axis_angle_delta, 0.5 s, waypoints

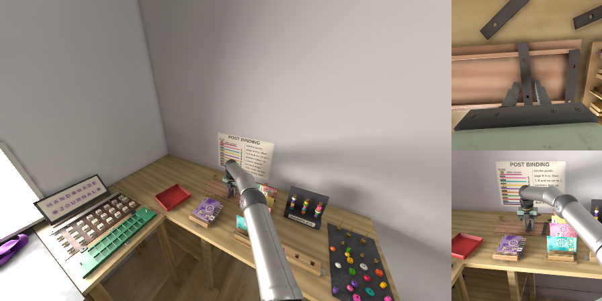R 788 1 22, 7 -5 -100, -56 -83 0, 34. Base. Camera 23 139 736, 88 -11 -46, -12 -99 0

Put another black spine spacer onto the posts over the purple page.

position: 0.0 0.1 0.5; gripper: 0.0
base: 0.0 0.0 0.0
